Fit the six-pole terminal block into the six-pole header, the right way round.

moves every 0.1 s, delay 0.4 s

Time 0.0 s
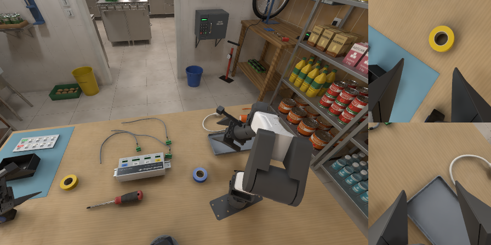C545 R533636366453576545531466589075 L373638310519582554548540422075

hold
R499500500501498499500
R497500499502496498495
R491501498504491495500
R485502497508484491497
R479502495511479487500
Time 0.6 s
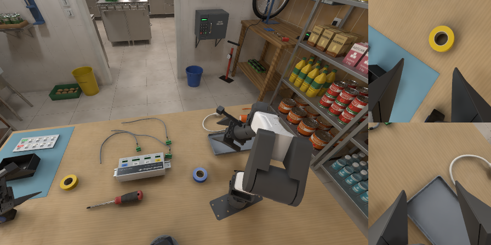C545 R532636366453576545530466589075 L373638310519582554548540422075

R474503494513476485496
R469503493514474484500
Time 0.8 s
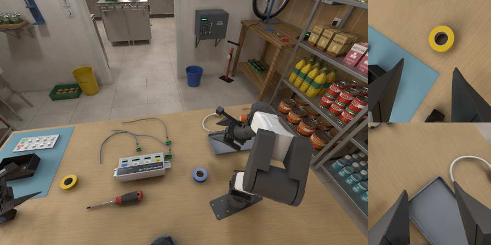C545 R531637366452576544525464590070 L373638310519582554548540422075

R467504492515473484497
R466504492515473484500
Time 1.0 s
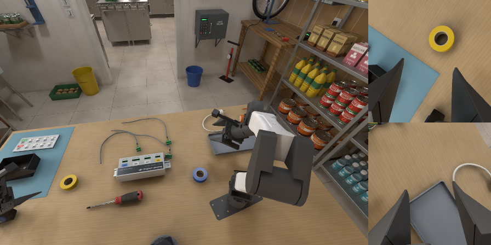C545 R528637365452577543514459590067 L373638310519582554548540422075

R466504493515473485496
R465504493515473485500
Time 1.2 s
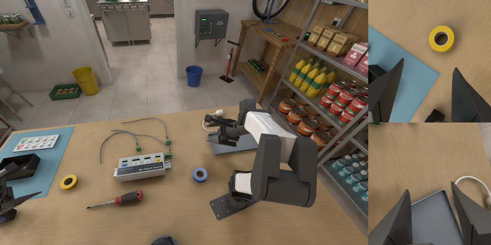C545 R522638363452578541494451587063 L373638310519582554548540422075

R465506493515473484497
R465509494515473484500
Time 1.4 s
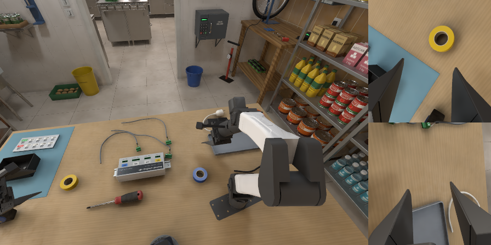C545 R516640361453580538473446579060 L373638310519582554548540422075

R466510496514473485496
R469512498514473485500
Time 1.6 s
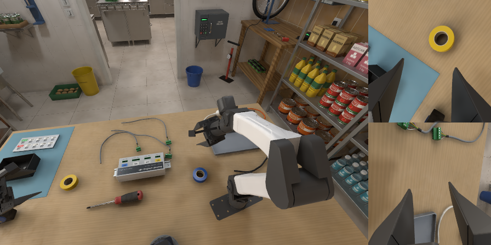C545 R507641358455581537449442564056 L373638310519582554548540422075

R472513501515473485497
R477513503514475486500
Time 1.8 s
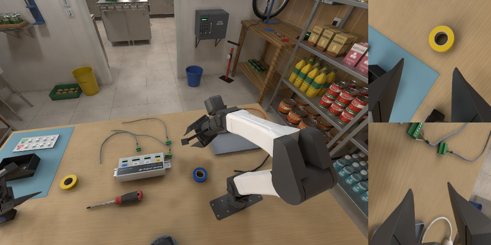C545 R502643357456582536436443551053 L373638310519582554548540422075

R481512505513477487496
R486510505510482490500
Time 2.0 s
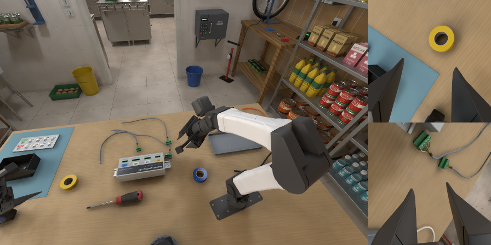C545 R494646355459584535419448528049 L373638309519582554548540422075

R491507505507487493500
R494503505504493496500
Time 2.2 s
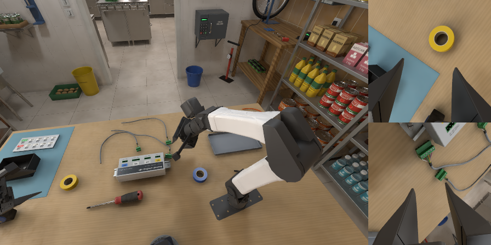C545 R491649355460585536412454513046 L373638310519582554548540422075

R496500505503497499500
hold
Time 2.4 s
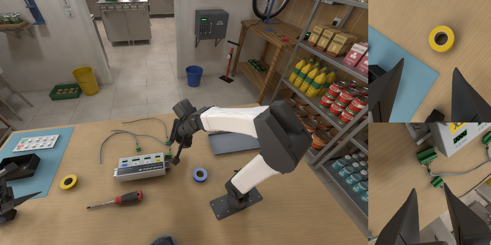C545 R488652356463585536408462494042 L373638310519582554548540422075

hold
R498500502501499500490
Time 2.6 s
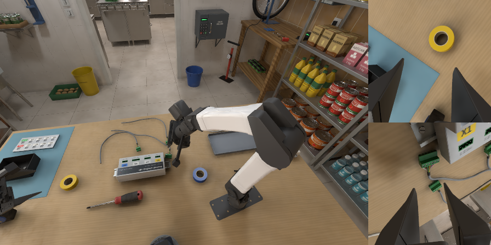C545 R487653356464586536407466488042 L373638309519582554548540422075

R497501503500499500500
R496504505499499499482
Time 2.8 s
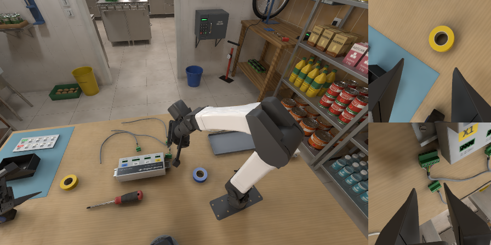C545 R487653356463586536407466487042 L373638310519582554548540422075

R494509508497498497500
R493513510495497496500
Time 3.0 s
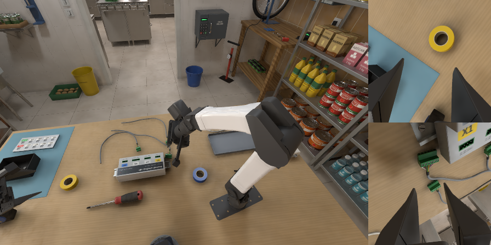C545 R487653356463586536407466487042 L373638310519582554548540422075

R492516512496498497500
R492516511
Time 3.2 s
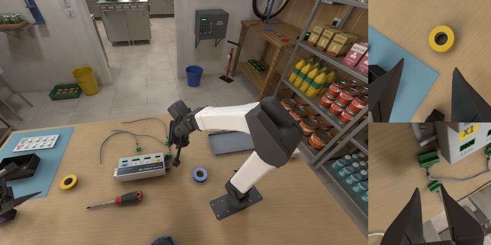C545 R487653357464586536407466487024 L373638310519582554548540422075

R493513508499499500500
R494509505
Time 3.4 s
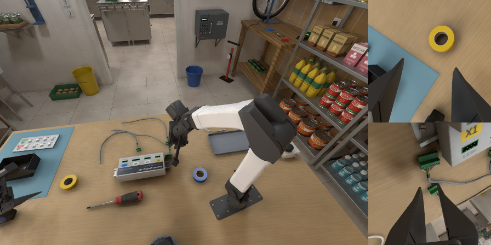C545 R485656359466588532406469486024 L373638310519582554548540422075

R496505504
hold
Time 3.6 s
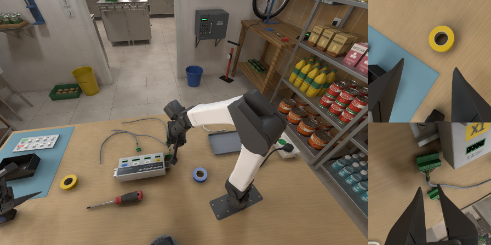C545 R484659360467589531406470487024 L373638310519582554548540422075

hold
hold
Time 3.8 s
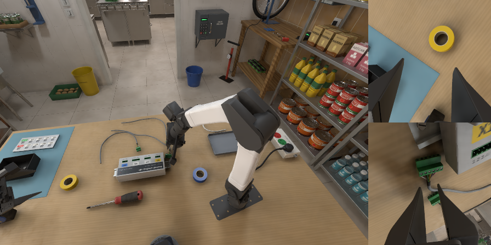C545 R483662361467590530406470486024 L373638309519582554548540422075

R499505499499500500489
R500508497499500499476 L501500500
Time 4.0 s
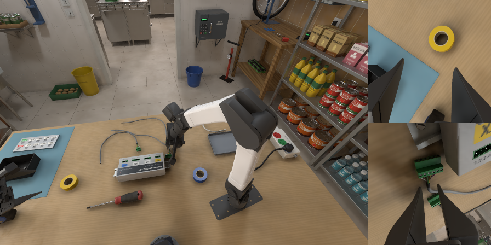C545 R483662361467590530406470486024 L373638310519582554548540422075

R500508498 L504500501500502502500
R500511496 L510499503500505504497
L522499506501510507500
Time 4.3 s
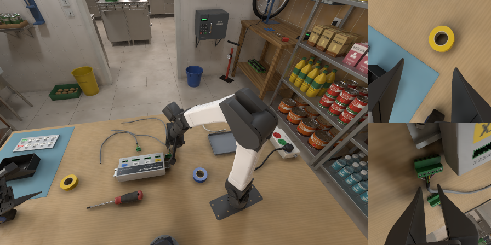C545 R483662361467590530406470486015 L373638310519582554548540422075

R503509493 L534498508501515511500
R506506494498499499500 L544498510501518513500
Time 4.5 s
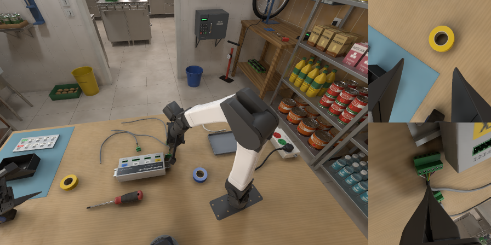C545 R483661362467589532406469486000 L374638310519582554548541422075

R510504494 L550497513502520515496
R516503492 L554498514502520514500
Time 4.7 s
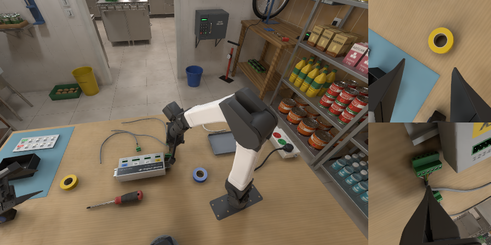C545 R482662362466589532406469486000 L376638311519582554544542420072

R522503491 L555498514501519514497
R524502492 L555498514501517513500
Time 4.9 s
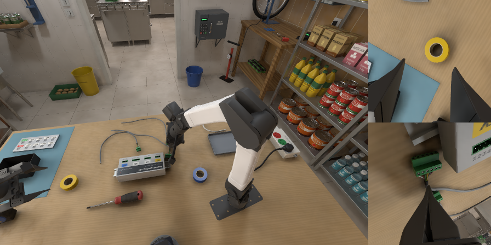C545 R483662362466589532406469486000 L386637313518583552527547416072

R521499494 L557498514502517513500
R515498495 L557498514502517513500
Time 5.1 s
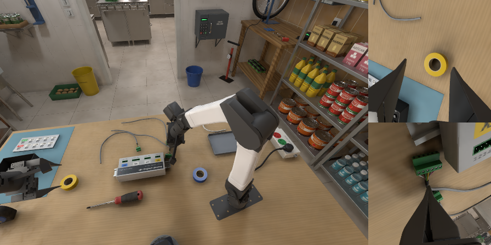C545 R483662362466588532406469486000 L394636316518584551514550414068

R510498497499500500522 L556497515502517513496
R505495499500500500500 L556494518502517513500
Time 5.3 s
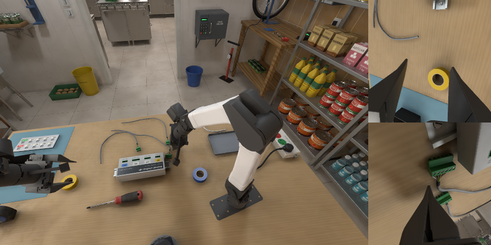C545 R489663360467590530406470486000 L408635319516585549494551414065

R502492500500499501526 L556494519503517513500
R502488500 L556497519503517512500
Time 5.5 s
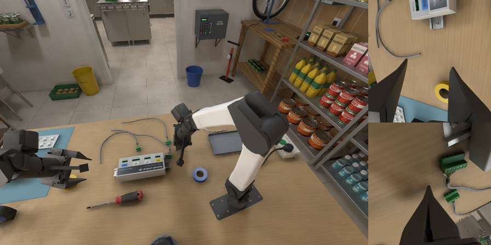C545 R492663360467589531406470486000 L419636321515586548480550416065

R504484500 L557500519502518512496
R508474501501495503500 L557501519502518512500
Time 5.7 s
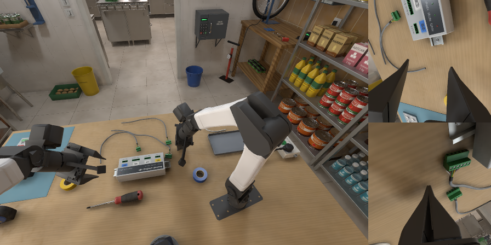C545 R493662360467589531406470486021 L430635324513587547465549420061

R513466504500490506500 L557502518502518513500
R519463509498485508500 L557505517502519514500
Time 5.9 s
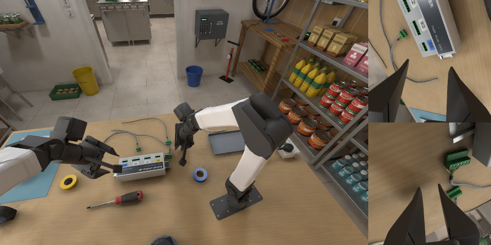C545 R493661360467590530406470486026 L441635328511587547452546426061

R523464513496482509504 L555508516501520515495
R526463516495480510500 L553512515501522516500
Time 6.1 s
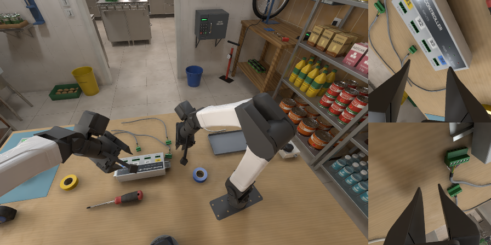C545 R495657359466589529406469484026 L452635332510587547440543433057

R526464518495480510500 L550516514501523517500
R523467516496481510500 L545521513501524518500
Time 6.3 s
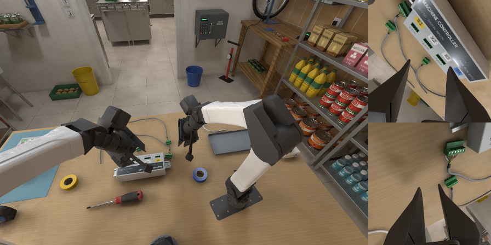C545 R498652360461588526409466479026 L461635334509587548431540439057

R520471513496484509500 L539525512501524518496
R515478509497489507500 L529528509501523517500
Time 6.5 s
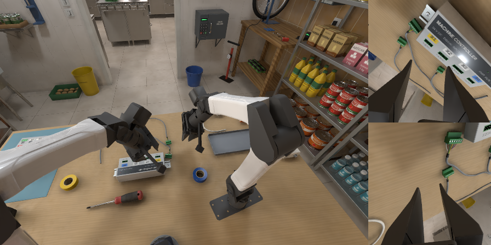C545 R504643364451586516416458465030 L474637339506587548417532454052

R510485506498493504503 L519529507501520516500
R505492503 L511524505501515512500
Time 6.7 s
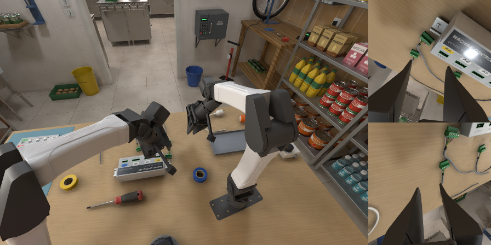C545 R508638367445583509422453458030 L481639341505587549410525464052

L505517503500510508500
R500499501 L503509502500506504500
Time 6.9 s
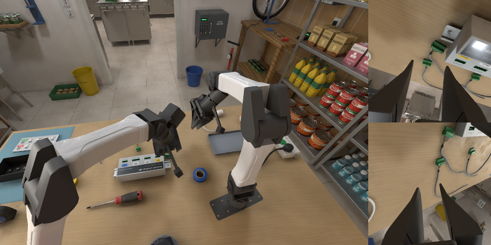C545 R511633369440580501429448451030 L489643343503587549403515480048

L502505502501502502497
L502503502501501501497
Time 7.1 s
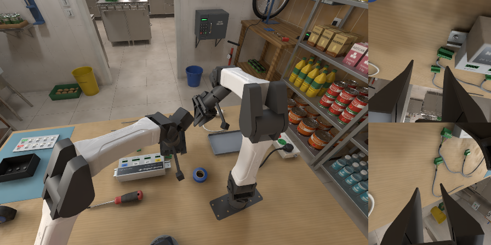C545 R513631370439579498432447449033 L492648345501587550400505492048

hold
hold
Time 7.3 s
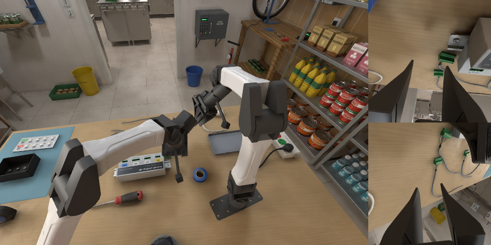C545 R513630370439579498432447449033 L492651345500587549400501498048

hold
L498502502500503501497
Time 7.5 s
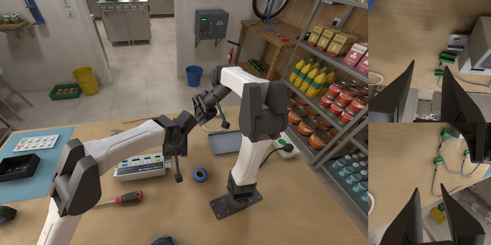C545 R513630370439579498432447449033 L492651345500587550400501499045

L496500503499508500500
L496500503498517500500
L495498504498524501495
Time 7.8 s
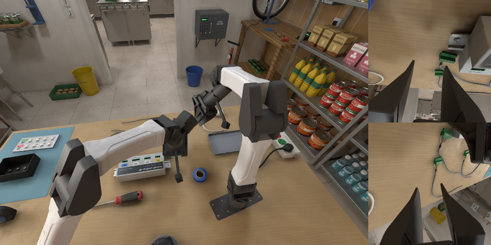C545 R513630370439579498432447449033 L492651345500587550400501499045

L494494507499530501500
L495492509500535500497
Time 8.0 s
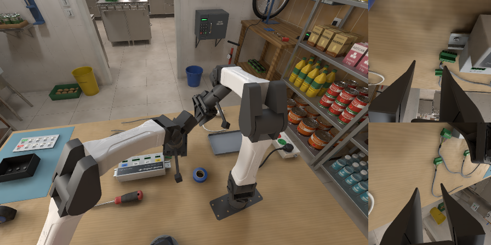C545 R513630370439579498432447449033 L492651346501587550400500501042

L496494509499537500500
L496498508499537500500
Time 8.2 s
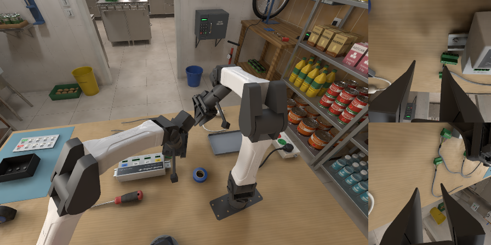C545 R513630370439579498432447449033 L491653346508588546402499519037

L496499509499537500500
L496502509498537501495
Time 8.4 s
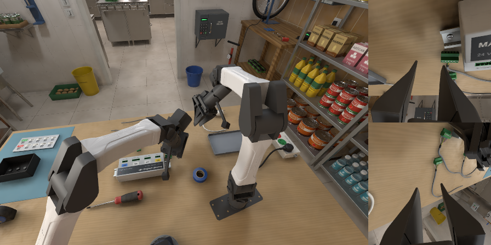C545 R513630370439579498432447449033 L490653347518589542409499542034

L495506507497538502500
L494510505497537502500
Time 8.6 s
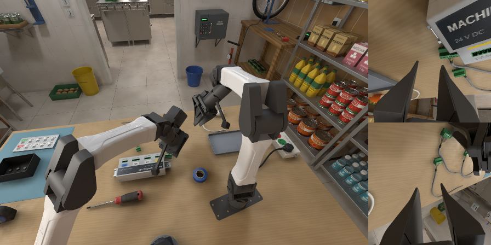C545 R513630370439579498432447449033 L489653348525590536419499558034

L494511503497534502500
L495509503497529501495
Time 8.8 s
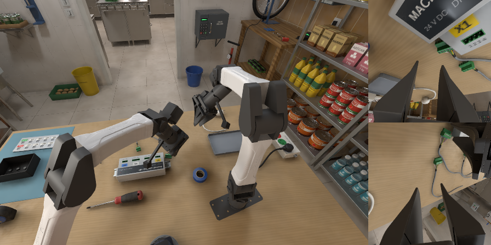C545 R513630370439579498432447449033 L488651350533590529436499577029

L497506503498521500500
L498505502498514500500
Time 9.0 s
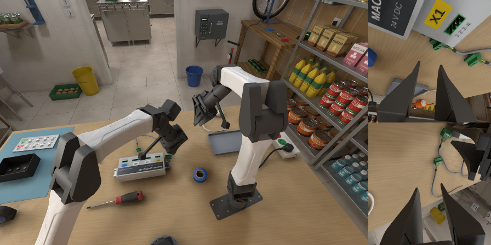C545 R513630370439579498432447449033 L488652351538590519458499591029

hold
L499504501499502500500
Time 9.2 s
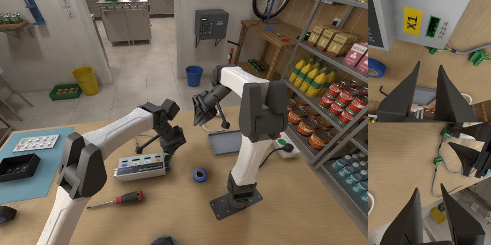C545 R513630370439579498432447449033 L486654352540591506484500599024

hold
hold
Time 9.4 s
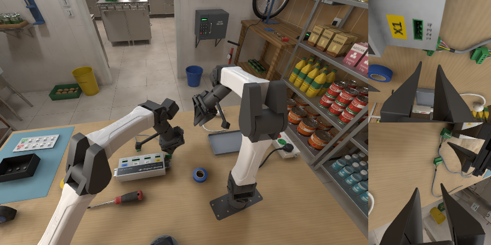C545 R513630370439579498432447449033 L486654352541591502493501600024

L499506500
L499507500
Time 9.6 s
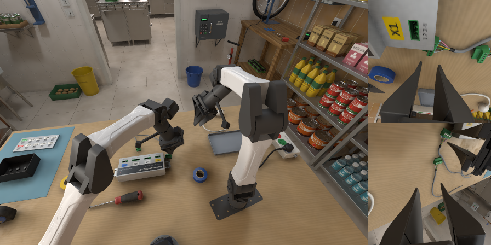C545 R513630370439579498432447449033 L486654352541591501496501600024

L499509500500501500500
L499510500
L498510500500500499500
L499508501
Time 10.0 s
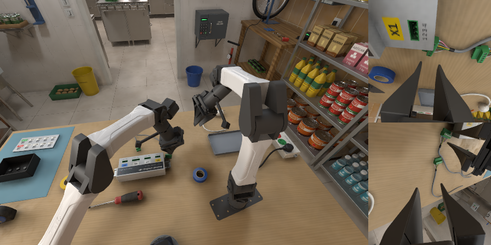C545 R513630370439579498432447449033 L486654352541591501496501600024

L500504501
L500500502
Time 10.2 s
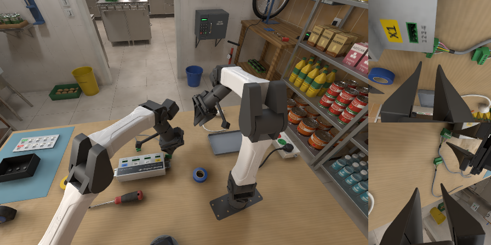C545 R513630370439579498432447449033 L486656352541591501497501600024

L500500502501500499483
hold
